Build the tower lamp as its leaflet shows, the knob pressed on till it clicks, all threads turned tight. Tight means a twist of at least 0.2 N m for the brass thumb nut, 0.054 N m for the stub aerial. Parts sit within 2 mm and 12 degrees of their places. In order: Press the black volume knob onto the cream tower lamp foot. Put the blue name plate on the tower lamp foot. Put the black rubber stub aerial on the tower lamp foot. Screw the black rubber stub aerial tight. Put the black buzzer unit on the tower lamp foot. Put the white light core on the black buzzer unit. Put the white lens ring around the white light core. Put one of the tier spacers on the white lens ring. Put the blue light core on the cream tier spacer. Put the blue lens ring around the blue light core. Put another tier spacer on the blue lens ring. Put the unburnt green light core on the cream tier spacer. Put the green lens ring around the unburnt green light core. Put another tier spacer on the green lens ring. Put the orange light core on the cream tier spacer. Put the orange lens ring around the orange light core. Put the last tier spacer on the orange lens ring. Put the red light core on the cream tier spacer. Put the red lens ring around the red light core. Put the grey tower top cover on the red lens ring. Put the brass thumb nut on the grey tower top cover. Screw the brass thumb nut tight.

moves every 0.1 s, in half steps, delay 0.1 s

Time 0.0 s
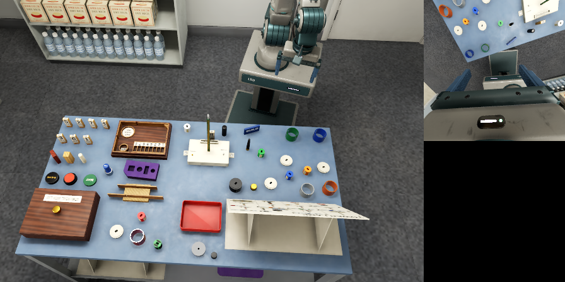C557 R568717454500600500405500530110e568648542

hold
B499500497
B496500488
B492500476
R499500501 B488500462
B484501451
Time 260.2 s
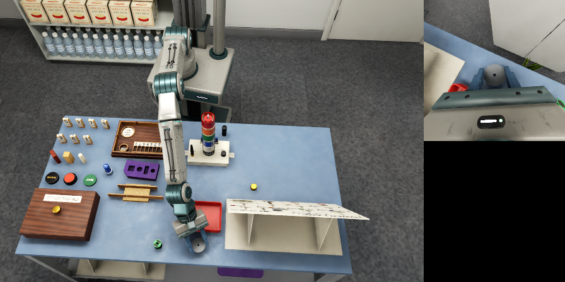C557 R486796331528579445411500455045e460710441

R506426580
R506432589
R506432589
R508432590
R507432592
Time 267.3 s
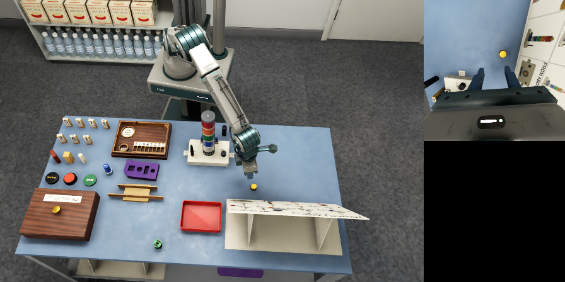C557 R533787394509600502521501402046e485689456

R524546479495472512500
R516534485496480507500
R511522491496488504500
R505510494497494503500
hold
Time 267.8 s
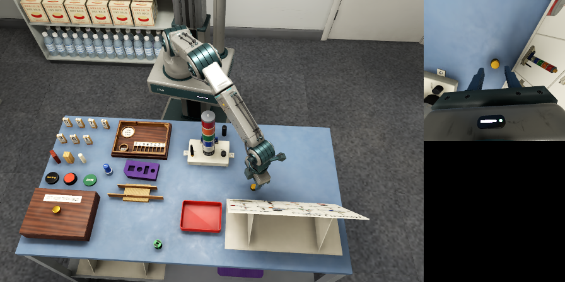C557 R538796390500600500540500408046e492698453

hold
R499500501
hold
hold
hold
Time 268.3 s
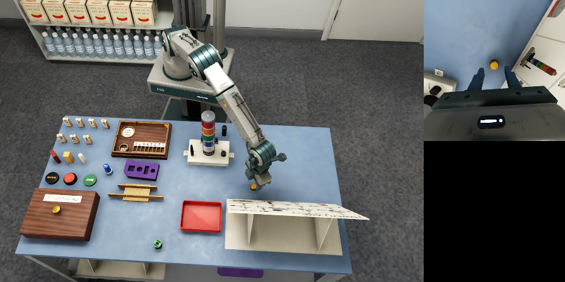C557 R538797390500600500540500408046e492698453

R500510500
R500524500
R500538500
R500544500
R500536500
R500524500
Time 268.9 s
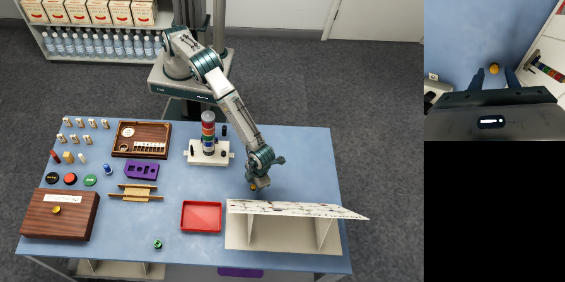C557 R538804390500600500540500408046e493702451

R500512500
R500506500
hold
hold
R499500501500500500460
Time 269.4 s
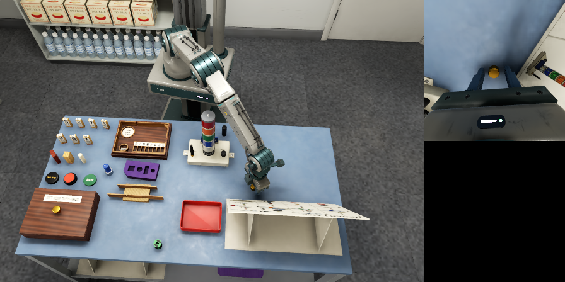C557 R539807389500600500540500408046e493703450

R499500501500500500460
R500500500500500500460
hold
hold
hold
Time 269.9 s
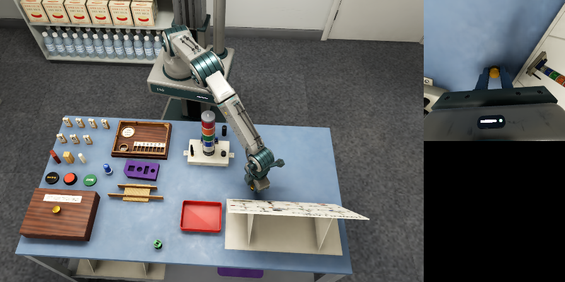C557 R539807390500600500540500408024e493703450

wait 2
R499486501
R497470500500498500500
R493446505499494499500
R488428511500488500500
R476418521500476500500
R466416529500464500500
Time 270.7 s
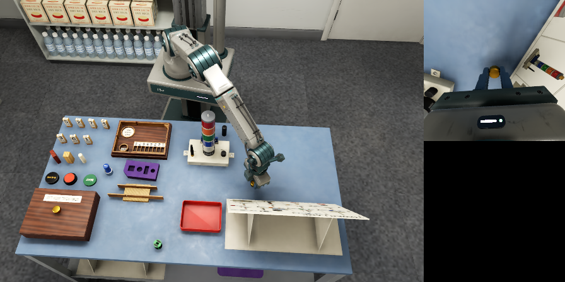C557 R537795391500600500546500411024e489693454

R458414535500458500500
R457408536501454501500
R455408538501454501500
R455408538503454500500
R454406539501454499500
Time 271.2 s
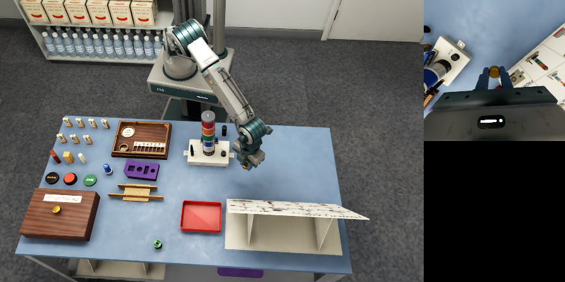C557 R526773400500600499576500435024e476675465

R455406538500452500500
R455406538500452500500
R454408537501454501500
R451412540501454501500
R447414544501452501500
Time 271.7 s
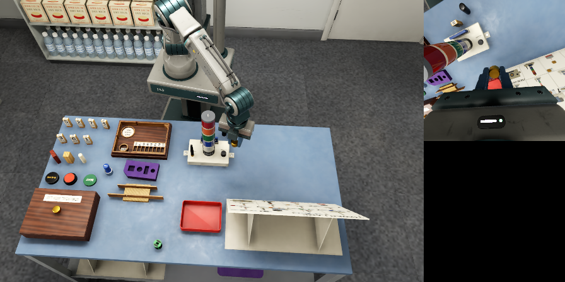C557 R515749410500600500596500472024e464662480

R445422547500452500500
R442430550501454499500
R443444549503458500500
R447458544501464501500
R457472536500470500500
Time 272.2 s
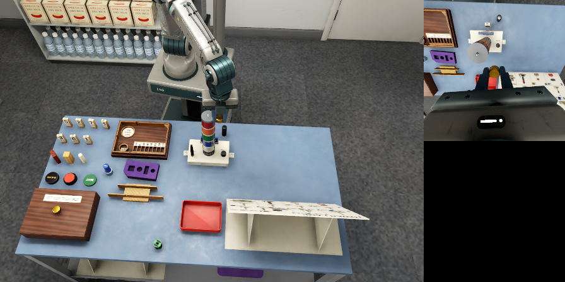C557 R501731423500600500599500512024e458653499

R465480530500478500500
R477488520501486501500
R485492511501492501500
R492496506
R495498503500498500500
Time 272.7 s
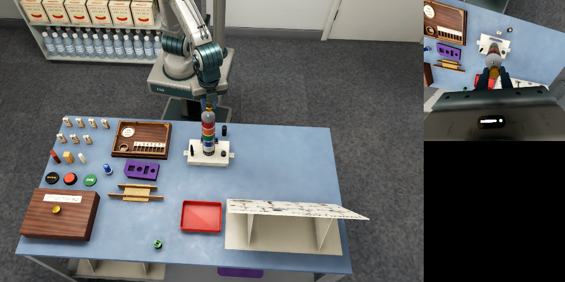C557 R494727428500600500596500527024e459650507

hold
hold
hold
hold
hold
R500508500
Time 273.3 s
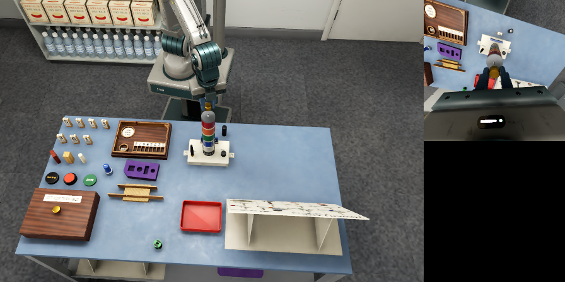C557 R493727428500600500596500527024e459650507

R499518501
R499528501
R501532501
R501532501
R500528500
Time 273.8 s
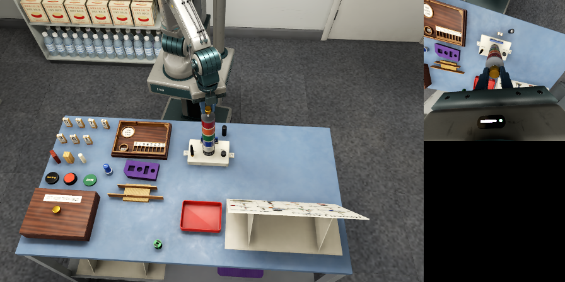C557 R494734429500600500596500527024e458651506

R499520501
R500514500
R500510500
R500510500
hold
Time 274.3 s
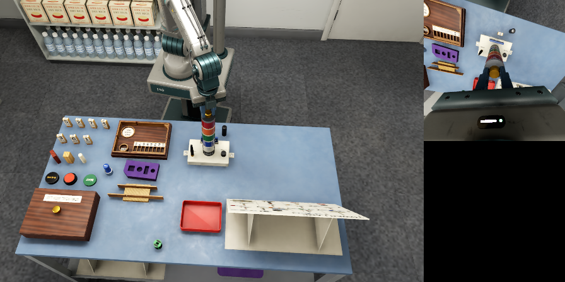C557 R493738429500600500596500527024e458651504

hold
R500504500500544500500
R500504500500590500500
R500504500500612500500
R500504500500614500500
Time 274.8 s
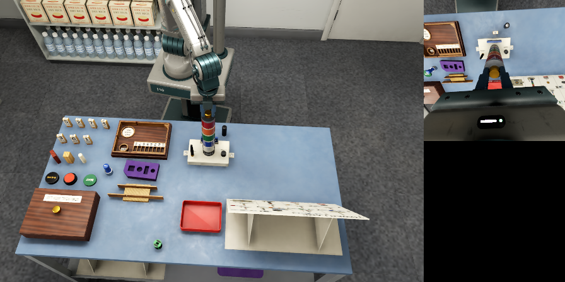C557 R494738429500600500598500478024e459651505

R500504500500614500500
R499504501500616500500
R497504500500616500500
R497502500500616500500
R497502500500616500500
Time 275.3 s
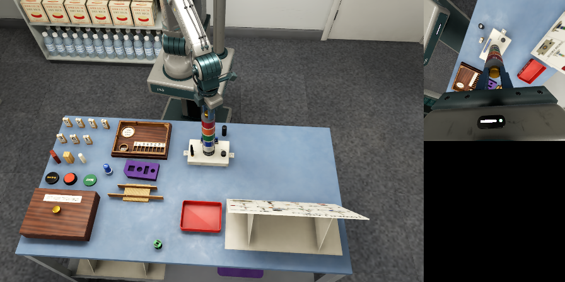C557 R494738429500600500534500406024e461651505

R499502501500616500500
R499502501500614500500
R497502503500614500500
R497502503500614500500
R497502503500616500500
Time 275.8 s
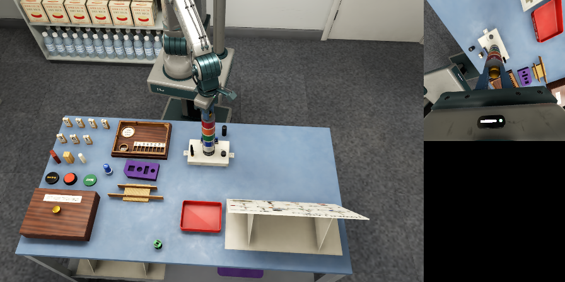C557 R494738428501600499438500421024e463651506

R497502503501616501500
R497502503501614501500
R499502504503614500500
R499502504501616499500
R499502504500616500500
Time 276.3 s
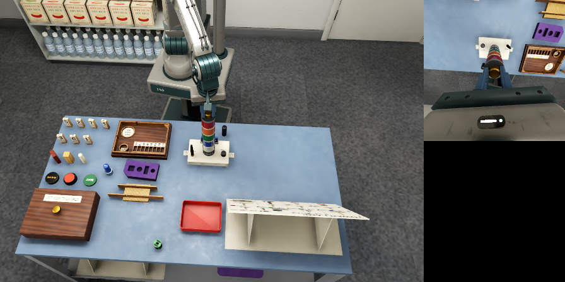C557 R494738428500600500401500511024e464651507

R499502504500614500500
R499502504501614499500
R500502503501614499500
R500502503501616499500
R500502503501616499500
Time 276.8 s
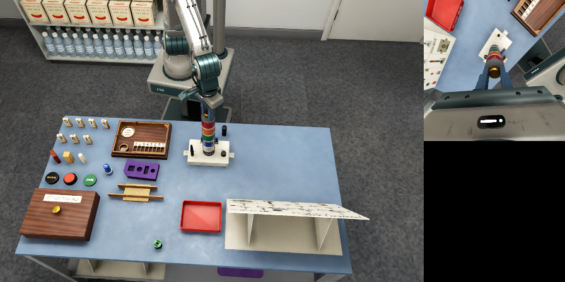C557 R493738428500600500456500590024e465651507

R500502503500614500500
R500502503500614500500
R500502503501616499500
R501502501501616499500
R501502501500614500500
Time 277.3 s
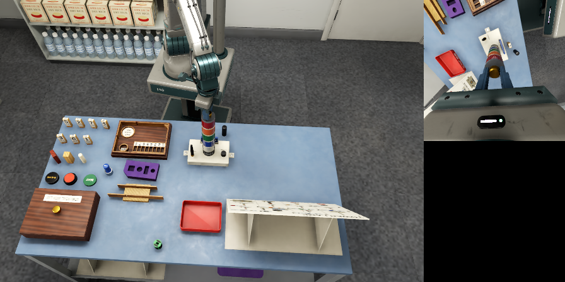C557 R493738429500600500553500585024e466650508

R501502501500606500500
R500502500501570499500
hold
R500502500500506500500
hold
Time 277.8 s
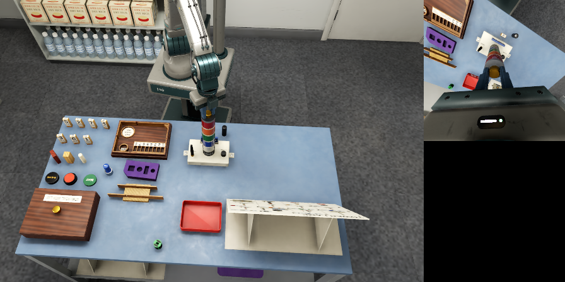C557 R494738429500600500588500548024e467650508

hold
R500502500500500500513
hold
hold
hold
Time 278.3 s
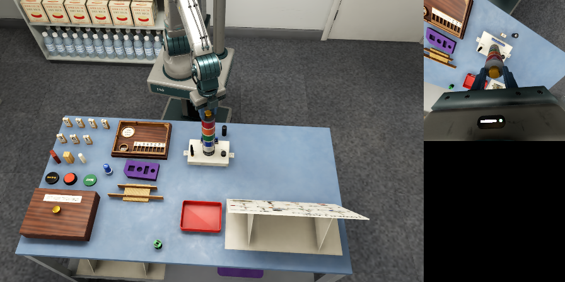C557 R494738429500600500588500548037e467651508

R500498500500492500500
R500498500500454500500
R500500500500414500500
R499500501500392500500
R499500501500388500500
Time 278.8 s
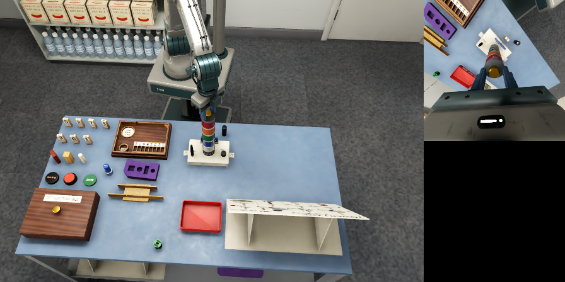C557 R494738429500600500554500584037e466650508

R500500500500386500500
R500500500500386500500
R500500500500388500500
R500500500500388500500
R500500500500386500500
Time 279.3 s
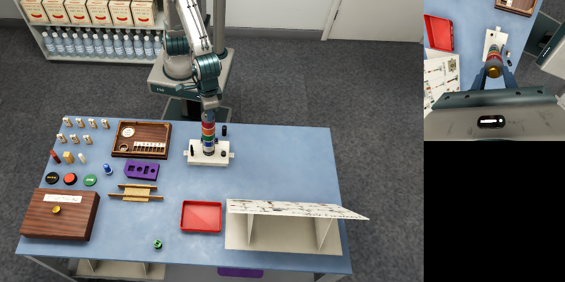C557 R493738429500600500458500591037e465651507

R500500500500386500500
R500500500500388500500
R500500500500388500500
R499500499500386500500
R500500500500386500500
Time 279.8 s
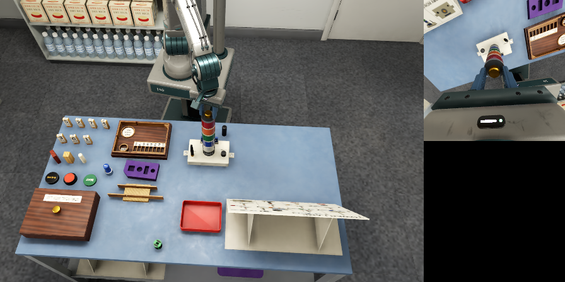C557 R494738429500600500401500513037e464651507

R499500501500388500500
R500500500500388500500
R500500500500386500500
R500500500500386500500
R500500500500386500500
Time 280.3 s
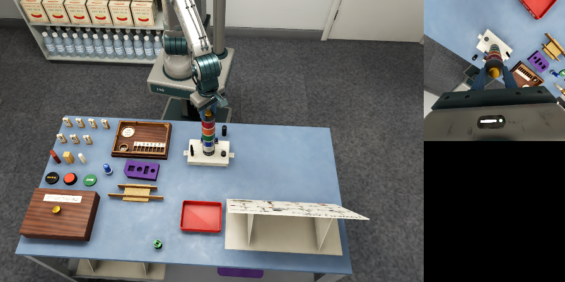C557 R494738429500600500436500423037e463651506

R500500500500388500500
R500500500500388500500
R499500501500386500500
R499500501500386500500
R500500500500388500500
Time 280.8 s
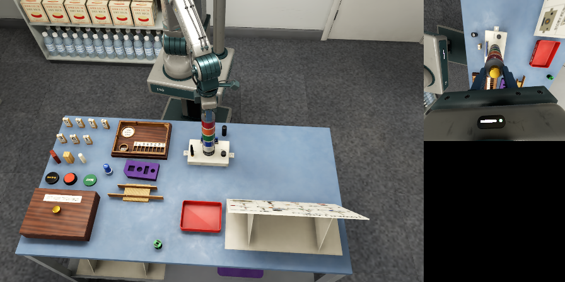C557 R493738429500600500531500405037e462651506

R500500500499388499500
R500500500499386499500
R500500500500386500500
R500500500500388500500
R499500499500388500500
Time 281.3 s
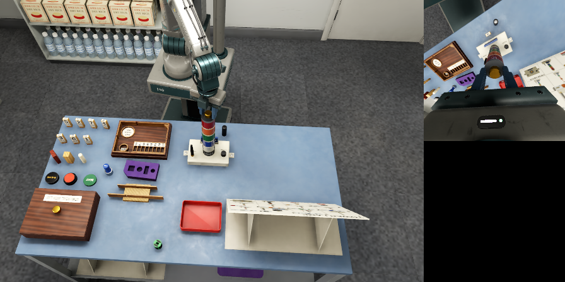C557 R494738429500600500597500474037e460651505

R499498501500394500500
R500498500500430500500
hold
hold
R500500500500500500463
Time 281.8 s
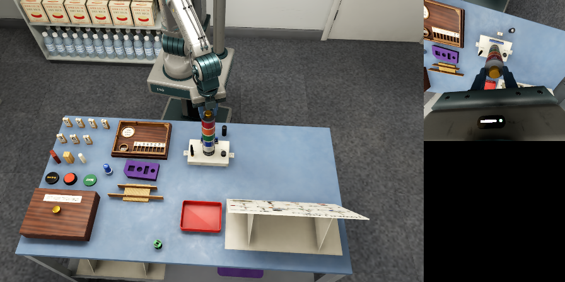C557 R493738429500600500597500525037e459651505

hold
hold
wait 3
R500498500500508500500
R500498500500546500500
R500498500500586500500
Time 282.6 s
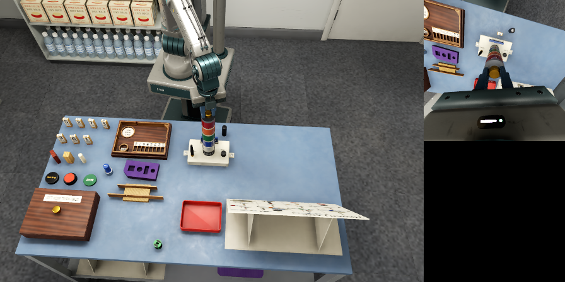C557 R494738429500600500598500520025e459651505

R500498500500608500500
R500498500500612500500
R500498500500614500500
R499498501500614500500
R499498501500612500500
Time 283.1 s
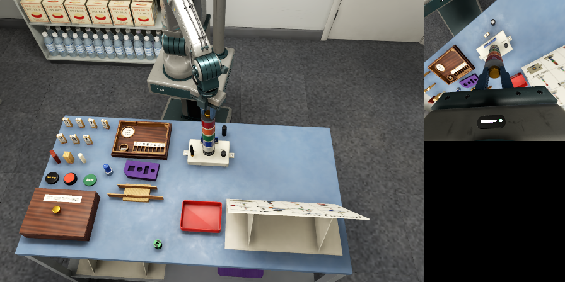C557 R494738429500600500573500432025e461651506

R497498500500612500500
R499498501500614500500
R499498501500614500500
R497498503500614500500
R497498503501614501500
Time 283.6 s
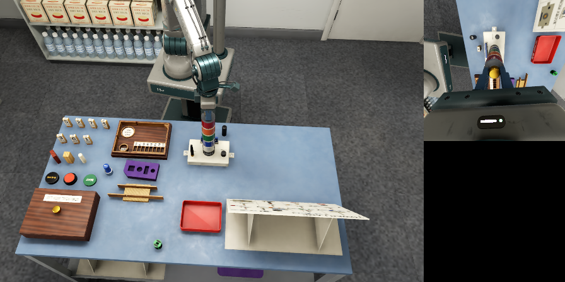C557 R494738428501600500482500402025e463651506

R497498503501612501500
R497498503501612501500
R497498503500614500500
R497498503500614500500
R499498504501614501500
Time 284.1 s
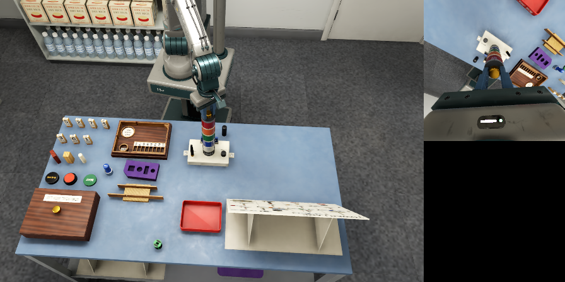C557 R494738428500600499407500463025e464651507

R499498504503614500500
R499498504501612499500
R499498504500612500500
R499498504500614500500
R500498503501614499500
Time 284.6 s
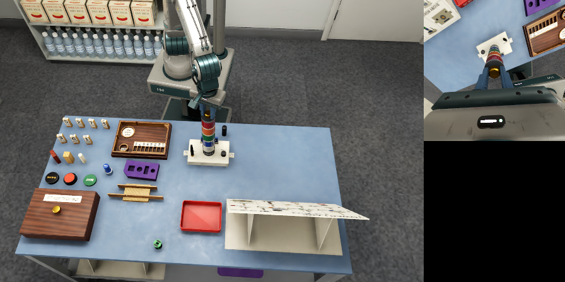C557 R493738428500600499419500559025e465651507

R500498503501612499500
R500498503500612500500
R500498503500614500500
R500498503500614500500
R500498503500614500500
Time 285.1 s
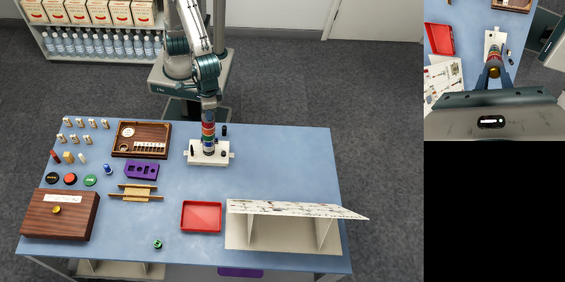C557 R493738428500600500506500600025e466651508

R501498501500612500500
R501498501500612500500
R501498501500606500500
R500496500500570500500
hold
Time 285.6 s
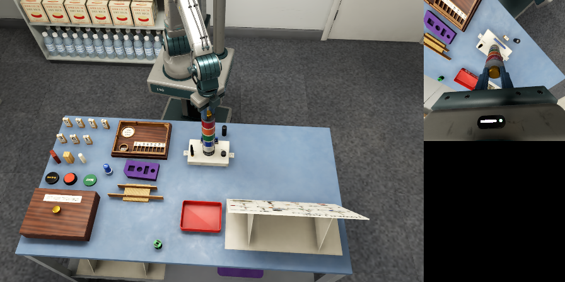C557 R493738429500600500585500552025e467651508

hold
R500496500500500500500
R500496500500500500512
hold
hold
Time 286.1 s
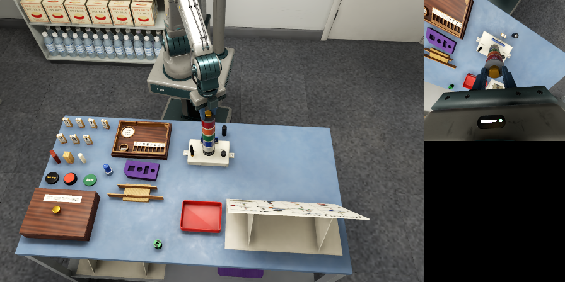C557 R494738429500600500588500548037e467650508

hold
R499502501500492500500
R499502501500456500500
R500500500500414500500
R500500500500392500500
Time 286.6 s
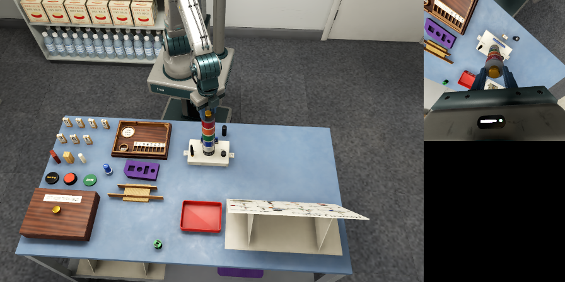C557 R494738429500600500570500572037e467650508

R500500500500388500500
R500500500500388500500
R500500500500386500500
R500500500500386500500
R499500501500386500500
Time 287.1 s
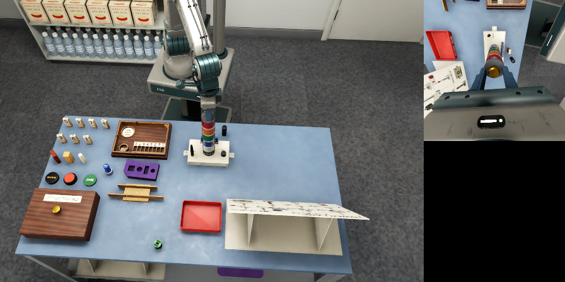C557 R494738429500600500477500597037e466650508

R500500500500388500500
R500500500500388500500
R500500500500386500500
R500500500500386500500
R500498500500388500500
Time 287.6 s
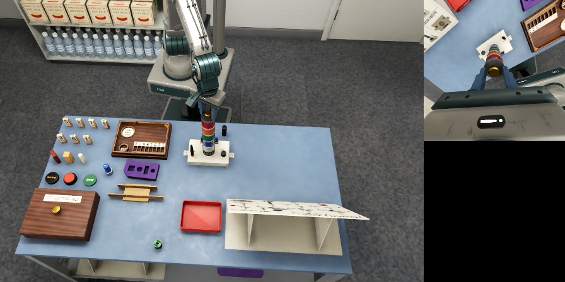C557 R494738429500600500405501533037e465650507

R500498500500388500500
R499500501500386500500
R500500500500386500500
R499500499500386500500
R500500500500388500500
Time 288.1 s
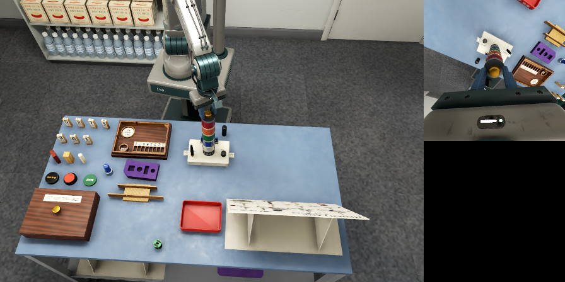C557 R494738429501600500422500438037e464651507

R499500501500388500500
R500500500500386500500
R500500500500386500500
R500500500500388500500
R500500500500388500500
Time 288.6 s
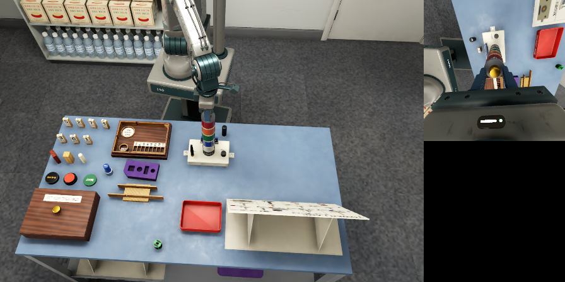C557 R493738429500600501511500401037e463651506

R500500500499386499500
R500500500499386499500e487500496
R500500500500386500500
R499500499500388500500
R500500500500388500500
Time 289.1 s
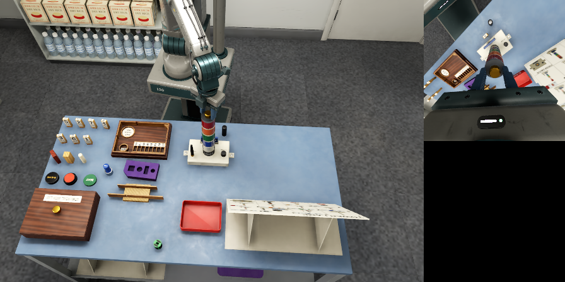C557 R494738428500600501590500456037e460651505

R500500503499388499500
R500500500499394499463
R500500500500430500500
R500500500
R500502500500496500500
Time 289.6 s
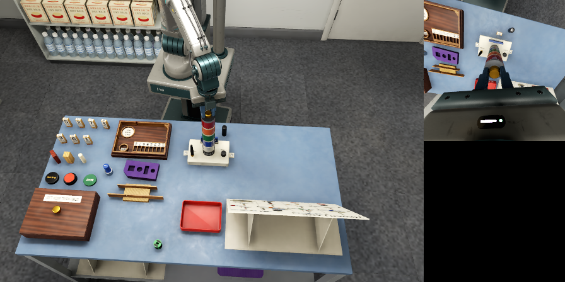C557 R493738429500600500597500525025e459651505

R500502500500508500500
R500502500500546500500
R500502500500586500500
R500500500500608500500
R499500499500614500500
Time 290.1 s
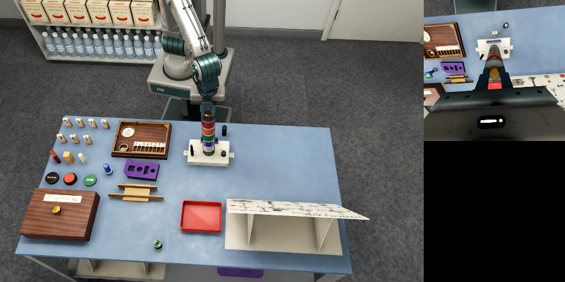C557 R494738429500600500597500476024e460651505

R499500499500614500500
R499500499500614500500
R497500500500614500500
R497500500500614500500
R497500500501614501500
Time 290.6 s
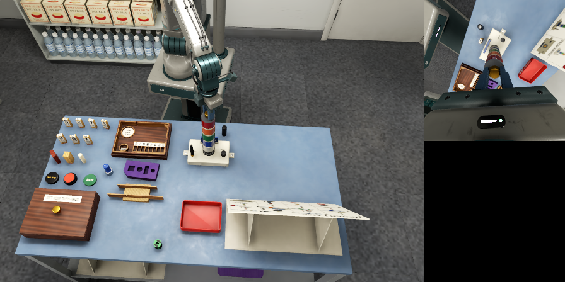C557 R494738429500600500531500405024e462651506

R497500500501614501500
R496500502500612500500
R497500503500612500500
R497500503501614501500
R497500503501614501500
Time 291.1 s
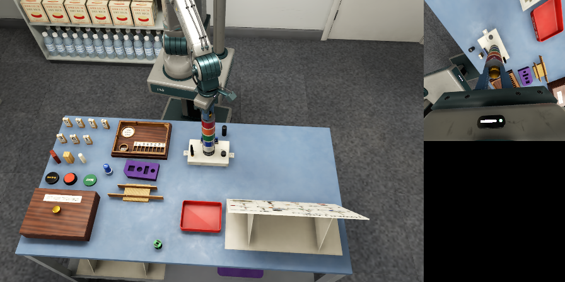C557 R494738428500600499436500423024e463651506

R497500503501614501500
R497500503501612499500
R499500504501612499500
R499500504500614500500
R499500504501614501500
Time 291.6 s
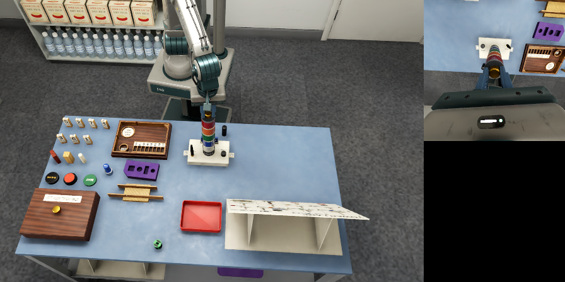C557 R494738428500600499401500512024e464650507

R499500504503614500500
R499500504501612499500
R499500504500612500500
R500500503500614500500
R500500503500614500500
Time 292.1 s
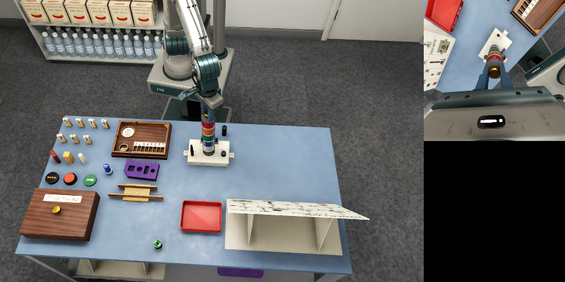C557 R493738428500600500457500590024e466650507

R500500503501614499500
R500500503501612499500
R501500501500612500500
R501500501501612501500
R501498501500614500500
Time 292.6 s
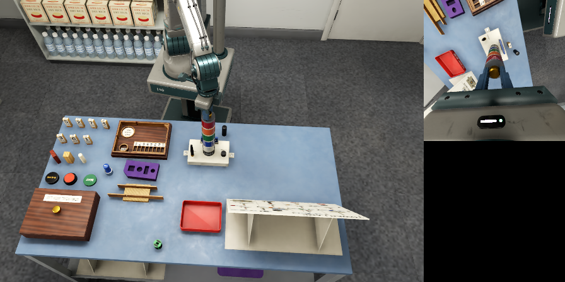C557 R493738429500600500553500585024e467650507

R501498501500606500500
R500498500500570500500
hold
hold
hold
